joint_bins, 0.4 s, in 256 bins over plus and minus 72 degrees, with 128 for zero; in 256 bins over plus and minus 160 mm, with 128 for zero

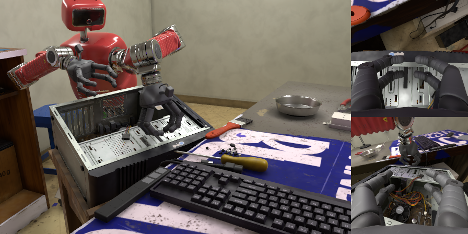R joints 107 -18 -66 67 67 -39 103, 584 411 867, 22 93 -31, 96 -27 -13, 70, tips 18 -43 146, 18 43 147, -18 43 147, -18 -43 147. L joints -26 124 38 58 -77 79 -39, 651 659 751, 10 25 -96, 85 -53 -5, 18, tips 18 17 130, 18 -17 130, -18 -18 131, -18 17 131. Torso joints 101. Camera 1417 1043 1104, -86 -39 -33, -41 91 -2

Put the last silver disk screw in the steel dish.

129 128 128 128 128 128 128 143 128 128 128 128 128 128 128 128 128 128 128 128 127 125 129 133 125 126 132 37 128 128 128 128 128 128 128 128 128 128 128 128 127
